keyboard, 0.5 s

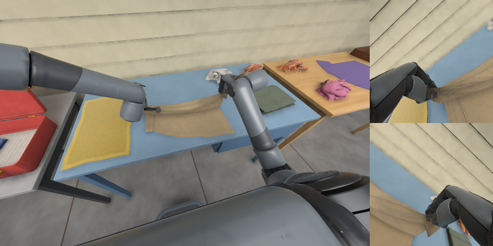R 197 412 548, -8 95 30, -23 -31 92, 0, tips 15 38 124, 24 49 125, 6 51 125, -13 48 121. L -212 458 473, -9 93 35, 24 36 -90, 0, tips 16 -38 124, 24 -53 126, 6 -53 125, -13 -48 121. Base. Head -14 52. Camera 1390, 0 78 62, 100 0 0

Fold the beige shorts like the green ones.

R> d13 f54 s48 i1 L> d9 f33 s33 i4 j1
